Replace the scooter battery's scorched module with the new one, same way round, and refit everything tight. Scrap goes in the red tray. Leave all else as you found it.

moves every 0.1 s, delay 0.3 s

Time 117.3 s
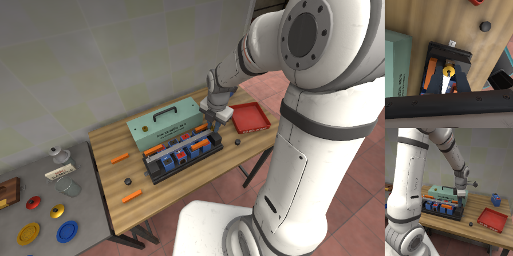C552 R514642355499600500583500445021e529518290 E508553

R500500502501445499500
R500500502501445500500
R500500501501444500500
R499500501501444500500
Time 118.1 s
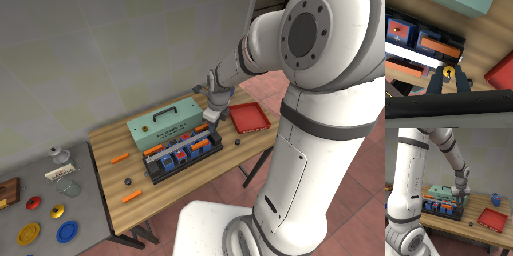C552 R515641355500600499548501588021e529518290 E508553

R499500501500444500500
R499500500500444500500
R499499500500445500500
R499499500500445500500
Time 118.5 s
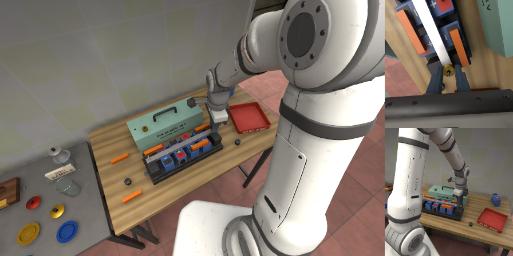C552 R515641355500600499468501595021e529518291 E508553

R499500500500444500500
R500500500500448500500
R500500500500468500500
R500500500500488500500
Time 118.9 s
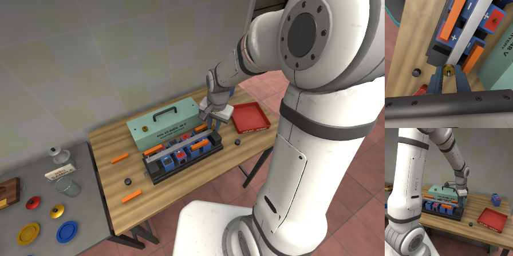C552 R515641355500600500409500540021e529518290 E508553

hold
hold
R500500500500501500510
R500500500500505500508
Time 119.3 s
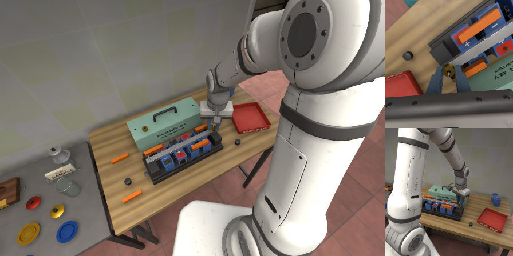C552 R515641355500600500400500502021e529518290 E508553

R500500500500523500500
R500500500500543500500
R500499500500554500500
R500499500500556500500
R500500500500555500500
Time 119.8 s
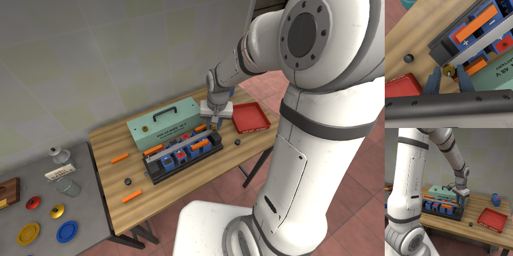C552 R515641355500600500401500516029e529518290 E508553

R500500500500555500500
R500500500500555500500
R500500500500556501500
R500500500500556501500
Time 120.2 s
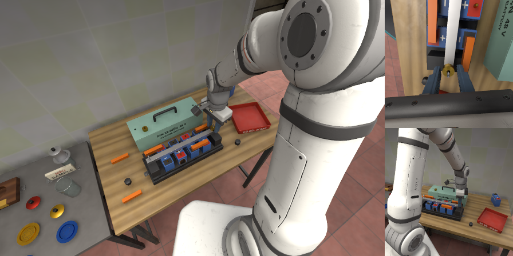C552 R515641355500600500444500583029e529518290 E508553

R500500499500555500500
R500499499500555500500
R500499500500555500500
R500500500500556500500
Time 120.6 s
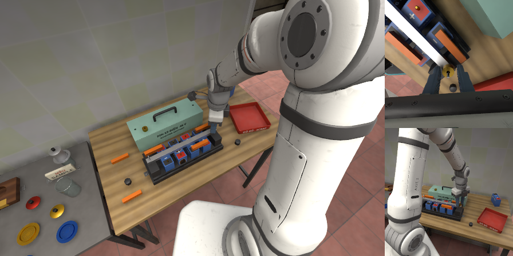C552 R514641355499600500523500597029e529518290 E508553

R500500500500556500500
R500500500500555500500
R500500500500555501500
R500500500500555501500
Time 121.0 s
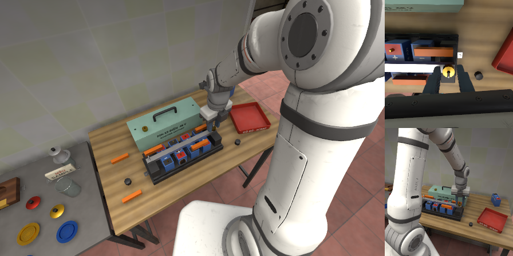C552 R514641355500600500587500549029e529518290 E508553

R500500500500555500500
R500500500500556500500
R500500500500556500500
R500499500500555500500
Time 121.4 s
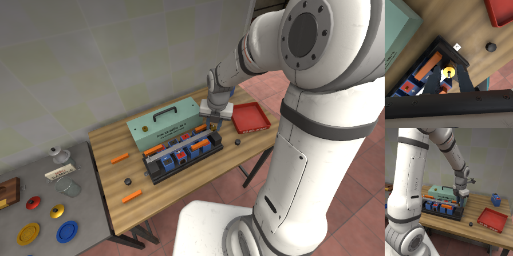C552 R515641355499600500595501470029e529518290 E508553

R500500500500555500500
R500500500501555500500
R500500500501555500500
R500499500500556501500
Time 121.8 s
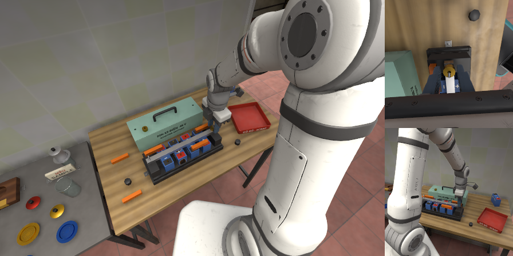C552 R514641355500600500542500409029e529518290 E508553

R500500500500556501500
R500500500500555500500
R500500499500551500471
R500500500500533500500
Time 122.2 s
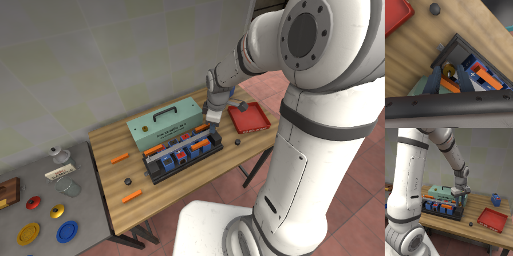C552 R515641355500600500462500408029e529518290 E508553

R500500500500509500500
R500500500500479500500
R500500500500456500500
R500499501500447500500
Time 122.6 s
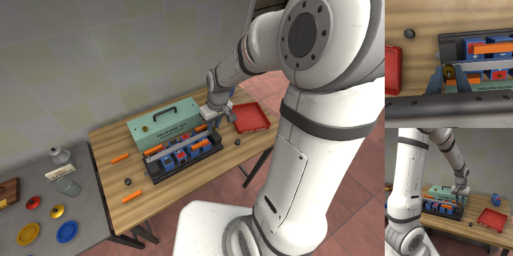C552 R514641355500600500411500454022e529518290 E508553

R500499501500445500500
R500499501500444499500
R500499501500444499500
R500499501500445500500
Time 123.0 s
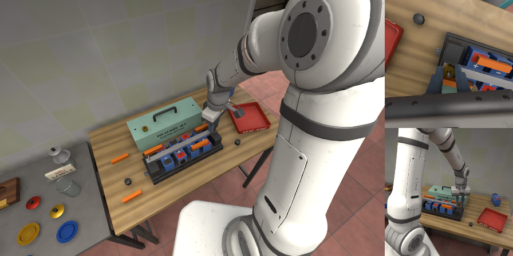C552 R514641355500600500446500416021e529518290 E508553

R500499501500445500500
R500499501500444500500
R500499501500444500500
R500499501500445500500
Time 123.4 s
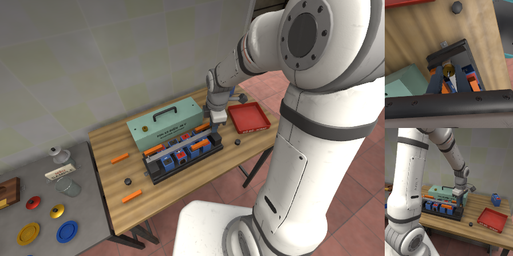C552 R514641355500600500526500403021e529518290 E508553

R500499501500445500500
R500499501500444500500
R500500501500444500500
R500499501500445499500
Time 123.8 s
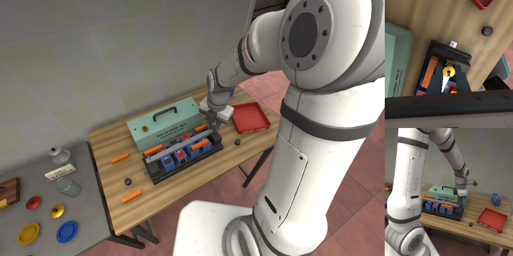C552 R514641355500600500589500454021e529518290 E508553

R500499501500445499500
R500499501500444500500
R500499501501444500500
R500499501501445500500
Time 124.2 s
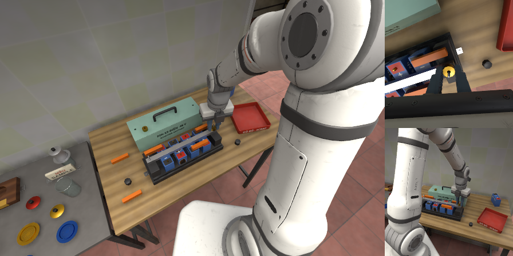C552 R515641355500600499594501534021e529518290 E508553

R500500501500445500500
R500499501501444499500
R500499501501444500500
R500499501500445500500
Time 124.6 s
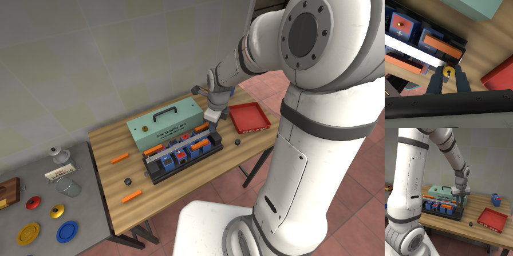C552 R515641355500600499539501592021e529518290 E508553

R500499501500445500500
R500499501501444500500
R500500500501444500500
R500499500500444500500
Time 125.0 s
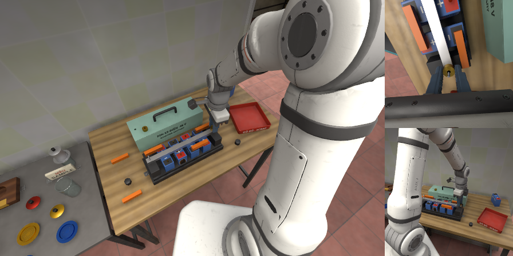C552 R515641355500600499449501586021e529518290 E508553

R500499500500448500500
R500500500500468500500
R500500500500488500500
hold
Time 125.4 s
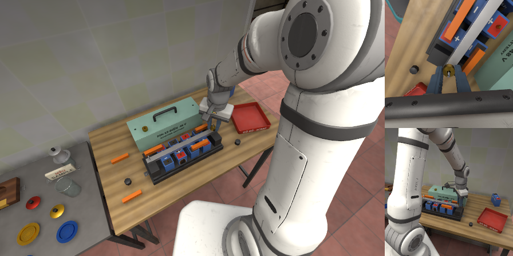C552 R515641355500600499405500530021e529518290 E508553

hold
R500500500500501500510
R500500500500505500508
R500500500500524500500
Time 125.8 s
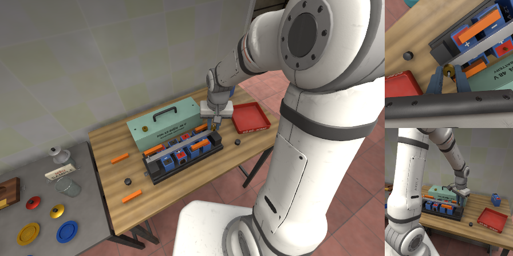C552 R515641355500600500400500502021e529518290 E508553

R500500500500544500500
R500499500500553500500
R500499500500555500500
R500500500500556500500
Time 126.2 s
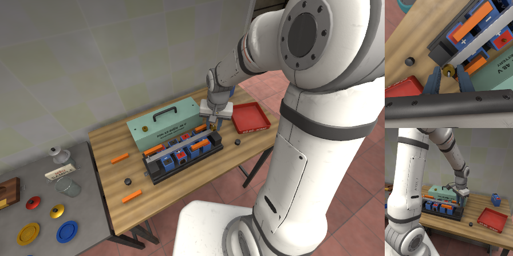C552 R515641355500600499406500535029e529518290 E508553

R500500500500556500500
R500500500500555500500
R500500500500555500500
R500500500500555500500
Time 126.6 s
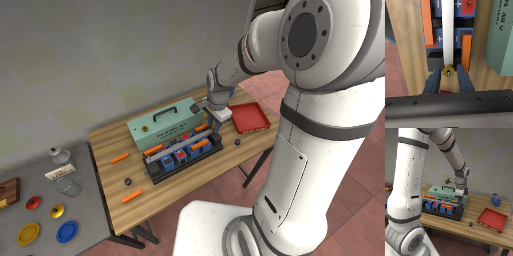C552 R514641355500600499453500588029e529518290 E508553

R500500500500555500500
R500500500500555500500
R500500500500556500500
R500499500500556500500
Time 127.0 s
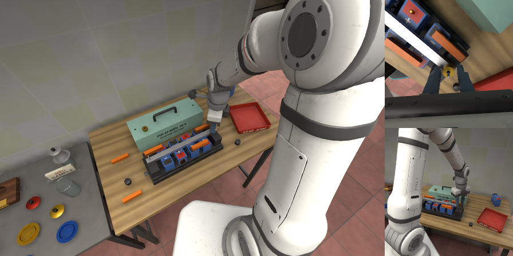C552 R515641355500600500533500595029e529518290 E508553

R500499500500555500500
R500500500500555501500
R500500500501555501500
R500500500500556500500
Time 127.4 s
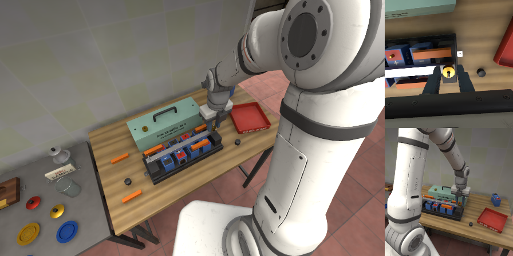C552 R515641355500600500592500540029e529518290 E508553

R500500499500556500500
R500500500500555500500
R500499500500555500500
R500500500500555500500
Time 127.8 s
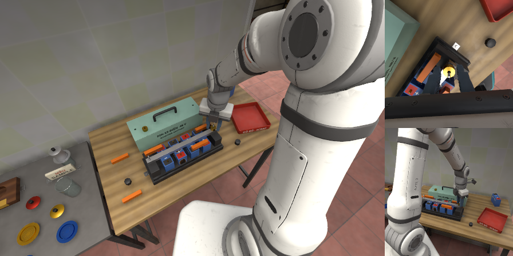C552 R514641355500600500591500459029e529518290 E508553

R500500500500555501500
R500500500501556501500
R500500500500556500500
R500500500500555500500
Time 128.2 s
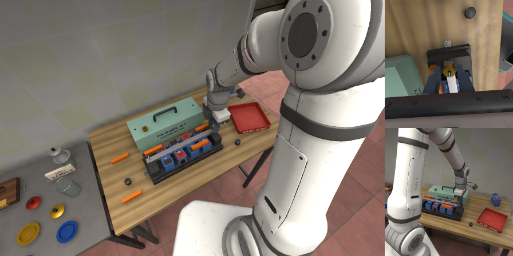C552 R515641355500600500533500406029e529518290 E508553

R500500500500555500500
R500499499500555500500
R500499500500552500471
R500500500500533500500
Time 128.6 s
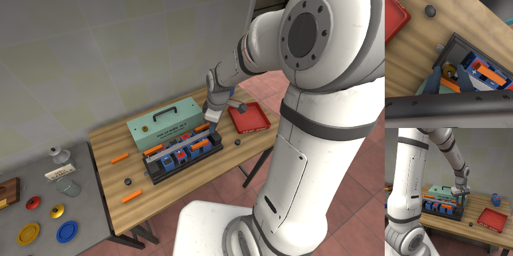C552 R515641355500600500453500412029e529518290 E508553

R500500500500509500500
R500500500500479500500
R500500500500456500500
R500500500500446500500
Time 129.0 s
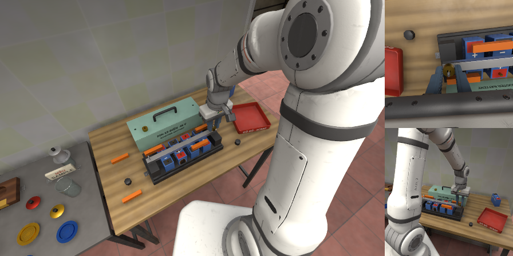C552 R514641355500600500411500454022e529518290 E508553

R500500500500445500500
R501500500500445500500
R501500501500445500500
R501500501500444500500
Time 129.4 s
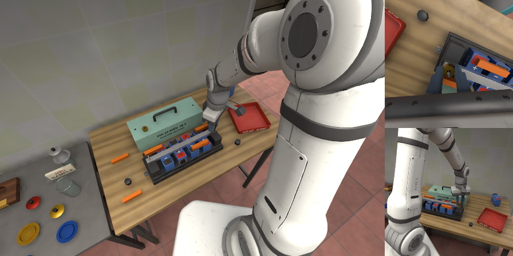C552 R514641355500600500465500406021e529518290 E508553

R501500501500444500500
R501500501500445499500
R501500501501445499500
R500500501500444500500
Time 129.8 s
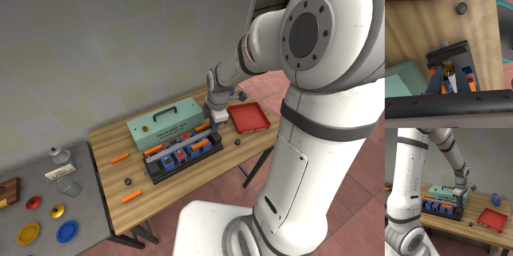C552 R514641355500600500545500411021e529518290 E508553

R500500501500444500500
R500500501500445500500
R500500501501445499500
R500500501501444500500
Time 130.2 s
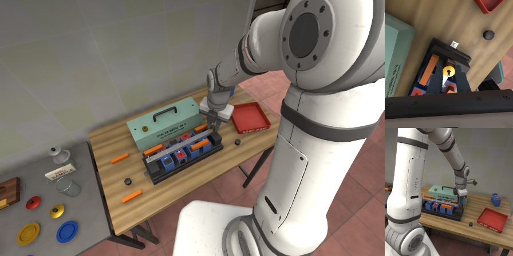C552 R514641355499600500596500473021e529518290 E508553

R500500501500444500500
R500500501500444499500
R499500501500445499500
R499500501500445500500
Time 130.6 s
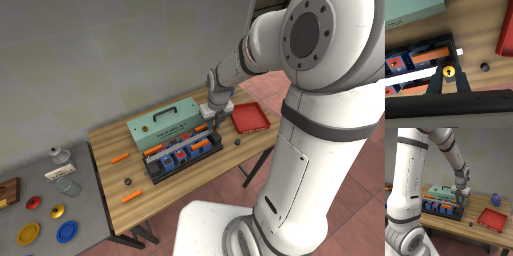C552 R515641355499600500590501544021e529518290 E508553

R500500501500444500500
R500500501500444500500
R499499500500445500500
R499499500500445500500
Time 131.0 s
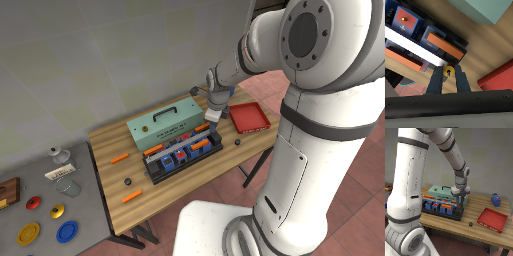C552 R515641355500600499529501596021e529518290 E508553

R500498500501444500500
R500498500500444500500
R500498500500445500500
R500499500500445500500
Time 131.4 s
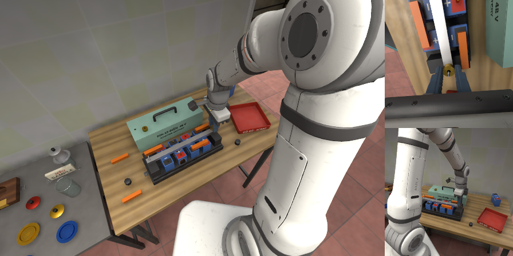C552 R515641355500600500440500580021e529518289 E508553

R500499500500448500500
R500499500500467500500
R500499500500488500500
hold
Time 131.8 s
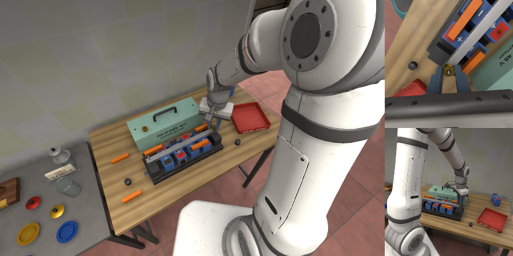C552 R515640355500600500402500521021e529518289 E508553

R500500500
R500499500
R500494500
R500487500
R500481500
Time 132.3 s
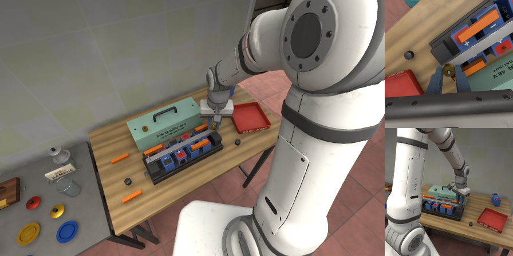C552 R515640355500600500400500502021e529518289 E508553

R500478500
R500476500
R500476500
R500476500500501500500
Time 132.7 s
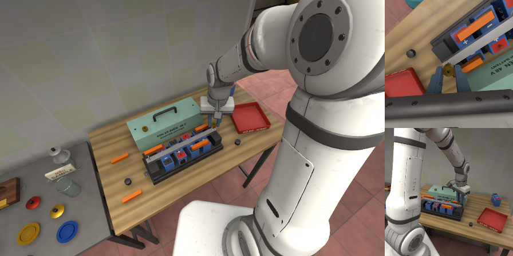C552 R515635355500600500400500502021e530517286 E508553

R498479501500503500500
R492488508500512500500
R485499516500522500500
R477511524500529500500
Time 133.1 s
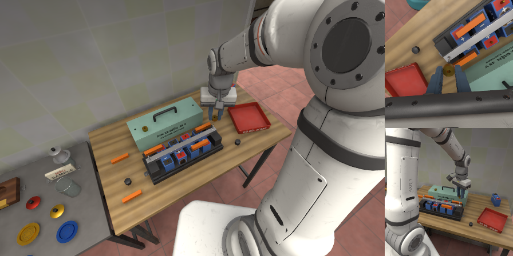C552 R514624355500600500400500503021e532515279 E508553

R472519529500532500500
R469525532500534501500
R468527533500534501500
R471525530501534500500
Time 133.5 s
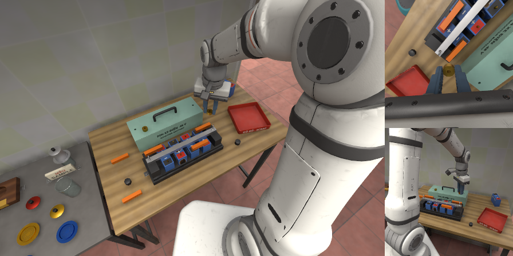C552 R507625363501600500407501537021e527518290 E508553

R475523526501531500500
R483520517501522501500
R491516509500512501500
R497512503
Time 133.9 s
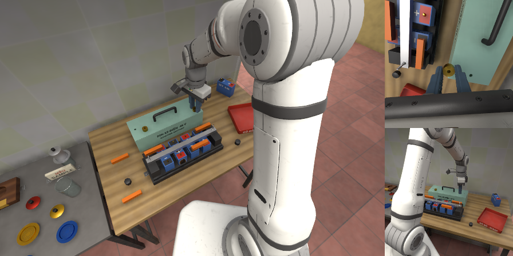C552 R495635375501600499432501573021e521524303 E508553

R499509501
R500505500501500500500
hold
hold
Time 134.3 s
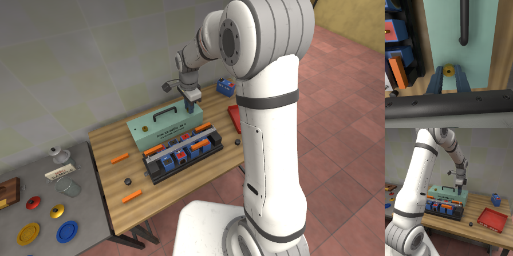C552 R490642380500600499449501586021e517529310 E508553

R500502499
R500501499500500500515
hold
hold
hold
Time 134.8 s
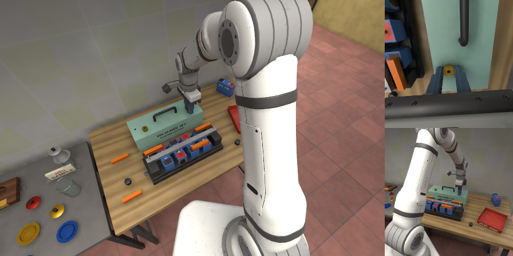C552 R490642380500600500450500586021e517529310 E508553

R500498500
R500492500
R500485499500500500491
R500477496
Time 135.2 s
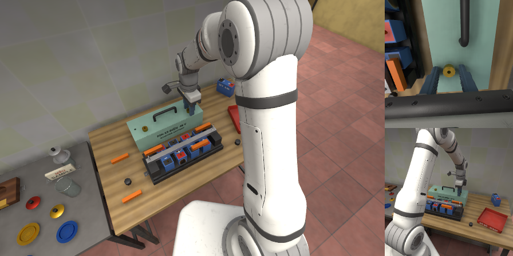C552 R490643380500600500450500586036e517529310 E508553

R499471490
R497471475
R495475460
R494482451
